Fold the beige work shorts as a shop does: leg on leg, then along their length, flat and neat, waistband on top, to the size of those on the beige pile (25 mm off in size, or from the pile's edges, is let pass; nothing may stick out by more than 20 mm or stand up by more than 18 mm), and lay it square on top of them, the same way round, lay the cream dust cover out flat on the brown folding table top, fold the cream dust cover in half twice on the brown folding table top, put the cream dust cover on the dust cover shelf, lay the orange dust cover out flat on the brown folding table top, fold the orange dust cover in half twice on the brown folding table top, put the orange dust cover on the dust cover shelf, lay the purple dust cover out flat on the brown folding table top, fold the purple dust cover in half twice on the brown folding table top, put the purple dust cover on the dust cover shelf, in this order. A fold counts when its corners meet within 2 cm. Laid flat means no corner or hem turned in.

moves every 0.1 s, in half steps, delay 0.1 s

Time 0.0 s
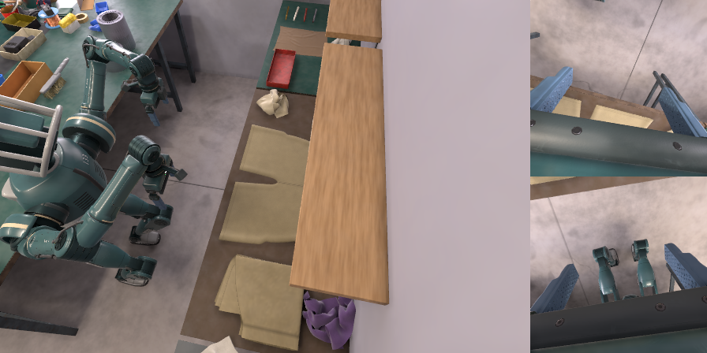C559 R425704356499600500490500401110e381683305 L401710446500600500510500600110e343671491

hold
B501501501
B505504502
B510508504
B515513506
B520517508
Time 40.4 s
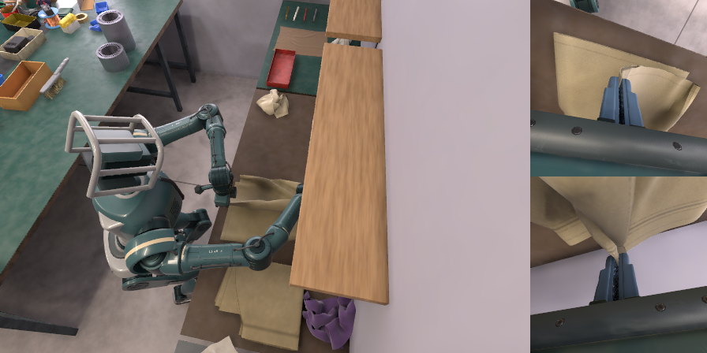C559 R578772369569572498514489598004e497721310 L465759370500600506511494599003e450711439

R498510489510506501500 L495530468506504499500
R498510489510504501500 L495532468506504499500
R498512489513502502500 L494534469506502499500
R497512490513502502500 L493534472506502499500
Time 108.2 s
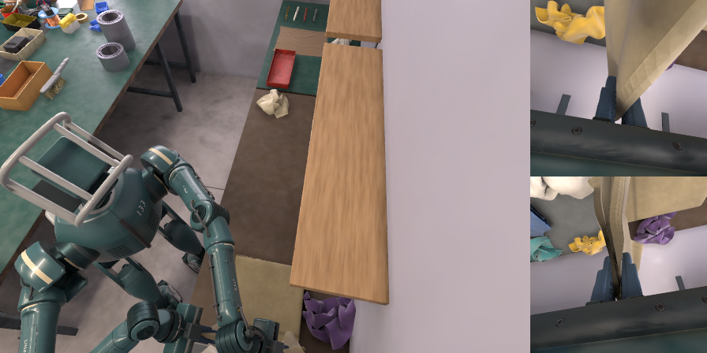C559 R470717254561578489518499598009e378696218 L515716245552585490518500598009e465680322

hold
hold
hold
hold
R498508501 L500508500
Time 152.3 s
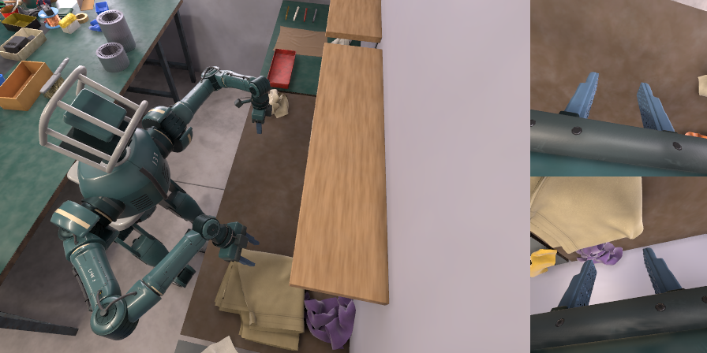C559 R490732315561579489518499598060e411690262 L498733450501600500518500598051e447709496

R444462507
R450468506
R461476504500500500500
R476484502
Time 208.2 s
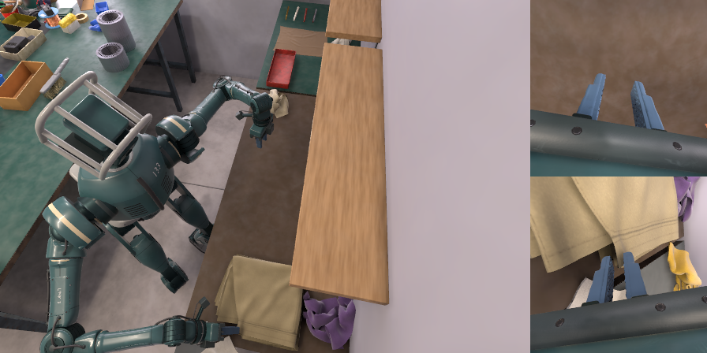C559 R477772262575566507566426487014e361731251 L499734429500600499543501590034e460712484

R479486491508498509500
R488488491512498514500e505478493
R491488489516496516500
R490484487516496516500
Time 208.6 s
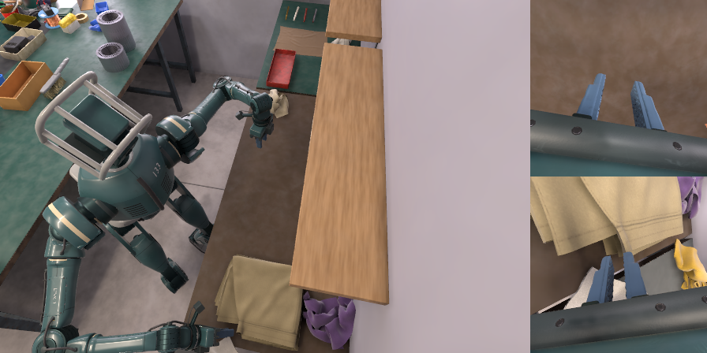C559 R474769259569571514573434482014e361727250 L499734429500600499543501590034e460712484

R492482486514496517500
R493480483513496515500
R493480483512496514500
R494484485511498512500
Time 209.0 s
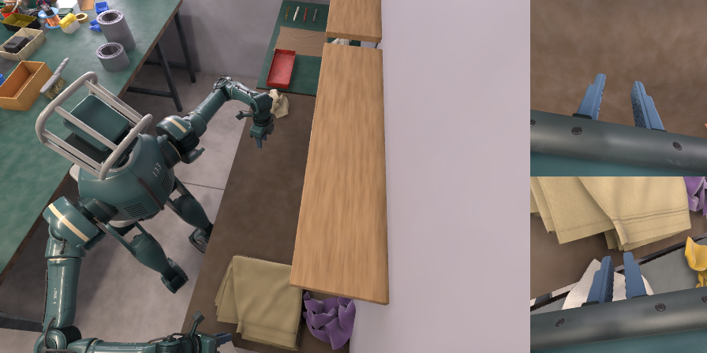C559 R472765256559577524580445478014e365724250 L499734429500600499543501590034e460712484

R496486489510498510500
R498488492507498508500
hold
hold
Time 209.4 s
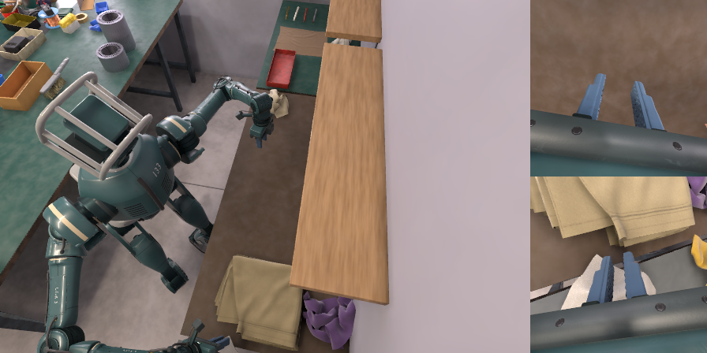C559 R471762254555579529584450477014e367723250 L499734429500600499543501590034e460712484

hold
R500500500
R501500502500500500540
R505500509498504501540
R510498517498506504540
R516496528495510507540
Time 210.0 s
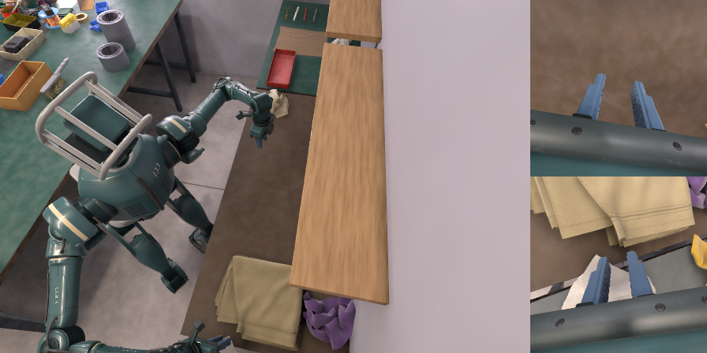C559 R472762256555579527583451475032e368722250 L499734429500600499543501590034e460712484

R518496536494514510534
R519494540494514510500
R520494542494514510500
R521494541494514510500
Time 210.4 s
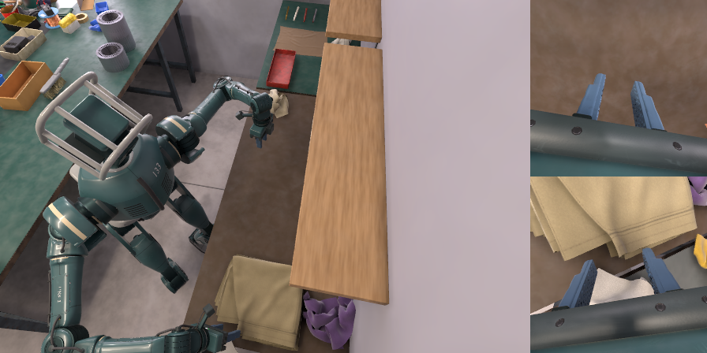C559 R476761264551584519584455469068e374719250 L499734429500600500543501590034e460712484

R520494539495514512500
R519494537494514510500
R515496533495512507500
R511496524497508506500
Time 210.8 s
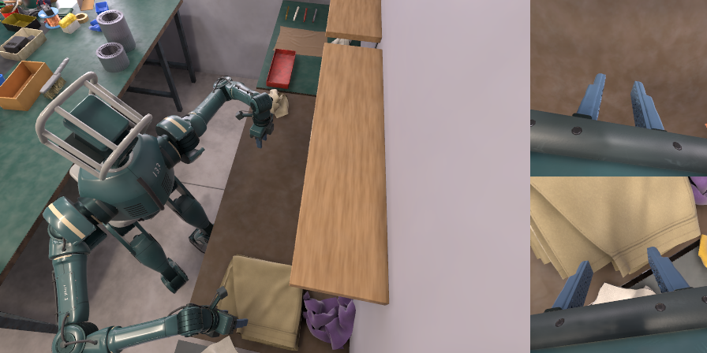C559 R480760273546588509584461461070e382717252 L499734429500600499543501590034e460712484

R509498516499504505500
R505500509499502503500
hold
hold
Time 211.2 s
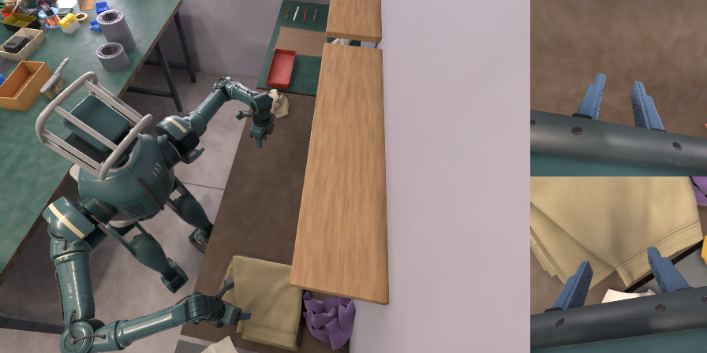C559 R481759275544590507584463460070e385716253 L499734429500600499543501590034e460712484

hold
R512500509497500499460
R526500522495500499460
R542500536492500498460
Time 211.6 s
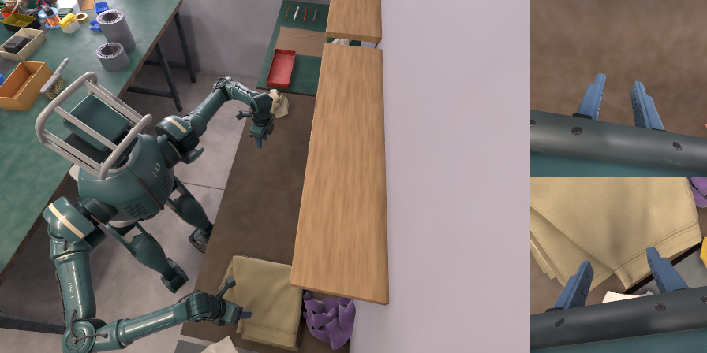C559 R484759277544590506583461461059e388716254 L499734429500600499543501590034e460712484

R551500544489500497460
R556500549486500496460
R558500548486502496460e559486535
R557500546486502496500
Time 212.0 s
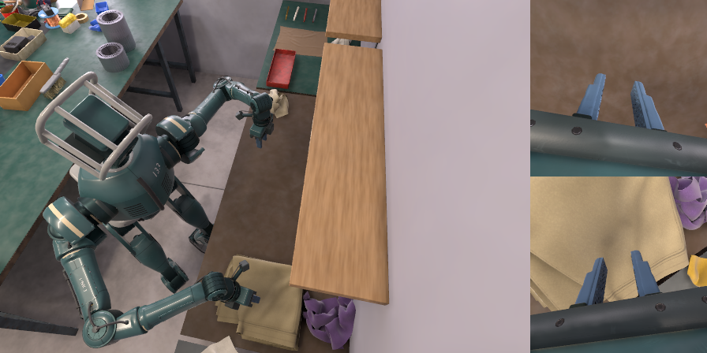C559 R497759289547588496582455464019e400714261 L499734429500600500543501590034e460712484

R557500546486500496500
R556502549486500496500
R558500548486500496500
R558502548
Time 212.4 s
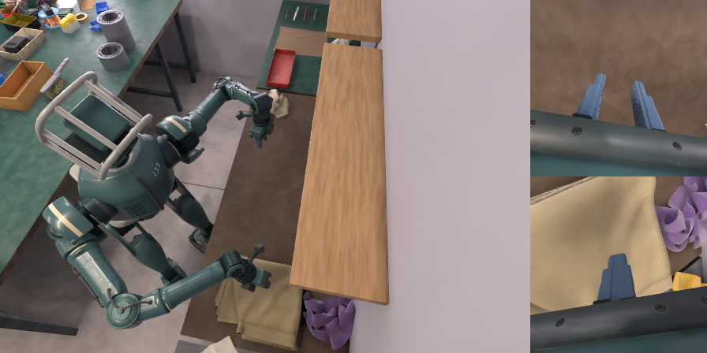C559 R508760298548587488581451469000e413713272 L499734429500600500543501590034e460712484

R558506548496500498500
R556512549
R555516547
R549518541
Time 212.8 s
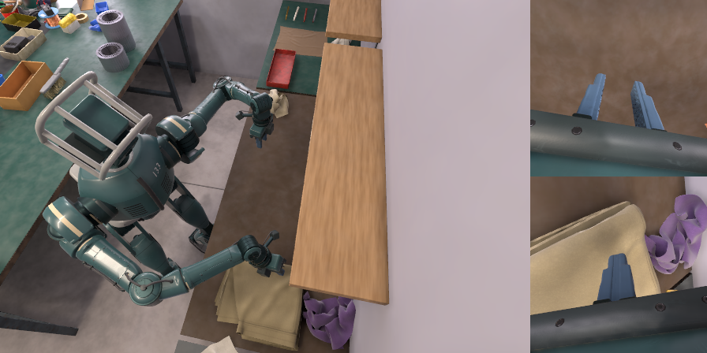C559 R520762309549586487581450470000e424714287 L499734429500600500543500590034e460712484

R543516535
R531514526500500500500
R522510517
R512506509
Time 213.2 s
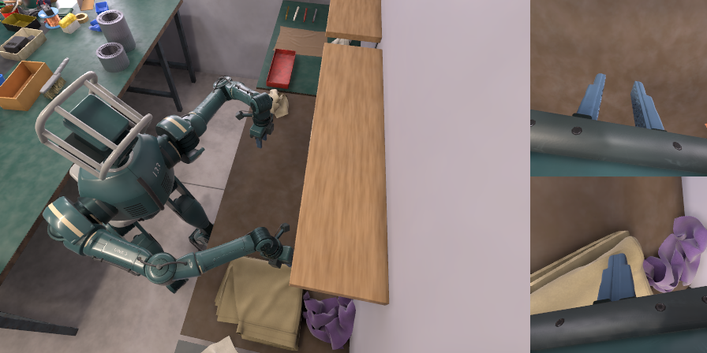C559 R527765315549586487581450470000e429715299 L499734429500600500543501590034e460712484

hold
hold
hold
R499504498
R499510498
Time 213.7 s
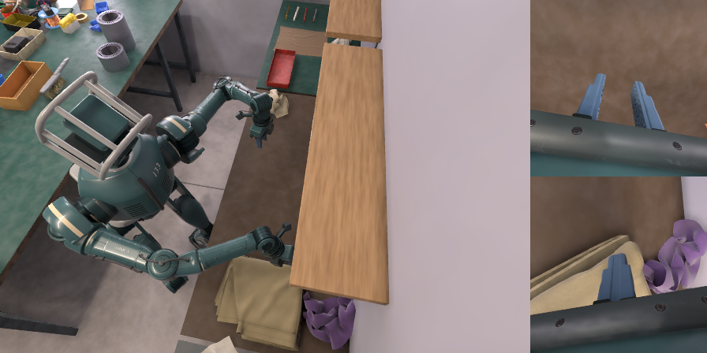C559 R528766315549586487581449470000e429715300 L499734429500600499543501590034e460712484

R500518500
R500520500
R498520501
R497518499
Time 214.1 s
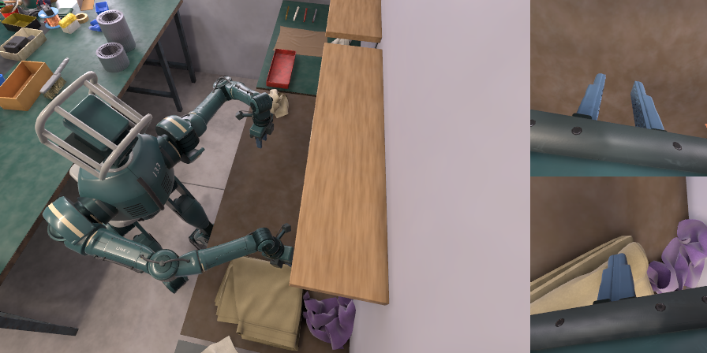C559 R528769315549586487581449470000e429717300 L499734429500600499543501590034e460712484

R500514500
R502508499
R500504500
hold
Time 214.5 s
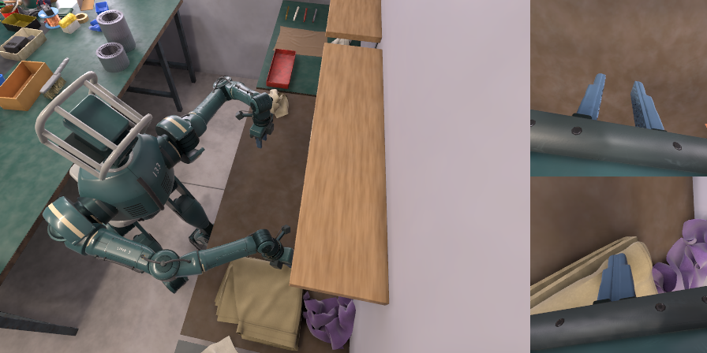C559 R528772315549586487581449470000e429718301 L499734429500600499543501590034e460712484

hold
hold
R500502500
R500506500
R500510500
